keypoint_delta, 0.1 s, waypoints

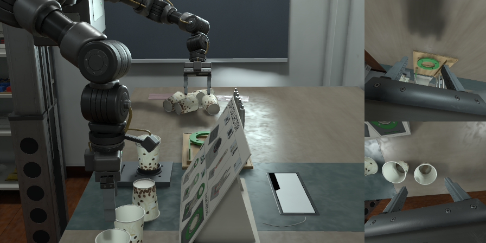R -148 449 803, -1 100 0, 10 0 -99, 90. L 55 484 1762, -3 84 -55, 100 0 -6, 80. Base. Camera 625, 0 33 94, 100 1 0

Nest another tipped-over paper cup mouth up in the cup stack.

R501501500498499500499500500 L524499580512522551512522529 B500500500
